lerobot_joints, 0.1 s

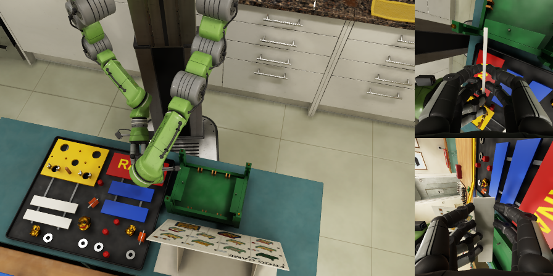R joints -36 -46 34 104 120 52 41, 452 -91 133, 88 0 -47, -47 0 -88, 31, tips 18 -22 146, 18 25 146, -18 25 146, -18 -23 145. L joints -25 25 49 18 125 156 -39, 465 -29 148, -45 1 -89, 89 1 -45, 2, tips 18 9 147, 18 -9 147, -18 -9 147, -18 9 147. Torso joints 762. Base. Camera 1058 139 1363, -51 1 -86, 3 100 0
{"right_j1.pos": -35.6, "right_j2.pos": -46.2, "right_j3.pos": 33.7, "right_j4.pos": 103.9, "right_j5.pos": 119.6, "right_j6.pos": 52.5, "right_j7.pos": 41.3, "right_grip.pos": 25, "right_thumb_x.pos": 18.5, "right_thumb_y.pos": -22.5, "right_thumb_z.pos": 145.9, "right_index_x.pos": 18.4, "right_index_y.pos": 24.8, "right_index_z.pos": 146.0, "right_middle_x.pos": -18.4, "right_middle_y.pos": 24.6, "right_middle_z.pos": 145.9, "right_ring_x.pos": -18.4, "right_ring_y.pos": -22.8, "right_ring_z.pos": 145.4, "left_j1.pos": -24.5, "left_j2.pos": 24.7, "left_j3.pos": 48.5, "left_j4.pos": 18.1, "left_j5.pos": 124.8, "left_j6.pos": 156.0, "left_j7.pos": -38.9, "left_grip.pos": 1, "left_thumb_x.pos": 18.4, "left_thumb_y.pos": 9.1, "left_thumb_z.pos": 147.0, "left_index_x.pos": 18.4, "left_index_y.pos": -8.6, "left_index_z.pos": 147.4, "left_middle_x.pos": -18.4, "left_middle_y.pos": -9.0, "left_middle_z.pos": 147.2, "left_ring_x.pos": -18.4, "left_ring_y.pos": 8.7, "left_ring_z.pos": 147.5, "t1.pos": 762.4, "forward.pos": 0.0, "left.pos": 0.0, "turn_left.pos": 0.0}

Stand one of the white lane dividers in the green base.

{"right_j1.pos": -35.6, "right_j2.pos": -46.1, "right_j3.pos": 33.7, "right_j4.pos": 103.9, "right_j5.pos": 119.6, "right_j6.pos": 52.5, "right_j7.pos": 41.3, "right_grip.pos": 13, "right_thumb_x.pos": 18.5, "right_thumb_y.pos": -15.5, "right_thumb_z.pos": 143.9, "right_index_x.pos": 18.4, "right_index_y.pos": 13.8, "right_index_z.pos": 143.0, "right_middle_x.pos": -18.4, "right_middle_y.pos": 13.5, "right_middle_z.pos": 142.9, "right_ring_x.pos": -18.4, "right_ring_y.pos": -12.8, "right_ring_z.pos": 142.4, "left_j1.pos": -24.5, "left_j2.pos": 24.6, "left_j3.pos": 48.5, "left_j4.pos": 18.2, "left_j5.pos": 124.8, "left_j6.pos": 156.0, "left_j7.pos": -38.9, "left_grip.pos": 0, "left_thumb_x.pos": 18.4, "left_thumb_y.pos": -18.3, "left_thumb_z.pos": 129.7, "left_index_x.pos": 18.4, "left_index_y.pos": 28.8, "left_index_z.pos": 121.0, "left_middle_x.pos": -18.4, "left_middle_y.pos": 28.4, "left_middle_z.pos": 120.8, "left_ring_x.pos": -18.4, "left_ring_y.pos": -28.7, "left_ring_z.pos": 120.1, "t1.pos": 762.4, "forward.pos": 0.0, "left.pos": 0.0, "turn_left.pos": 0.0}
